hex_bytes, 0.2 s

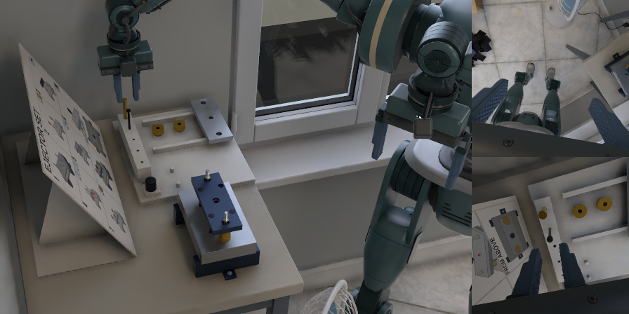R -197 1022 1392, 0 100 -2, 96 0 29, 25. L 304 782 909, 0 100 0, -85 0 53, 110. Base. Camera 1171, 3 65 76, 100 -4 0

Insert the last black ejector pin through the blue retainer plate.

82A7EE866800800800C56800800800800800800000800800800
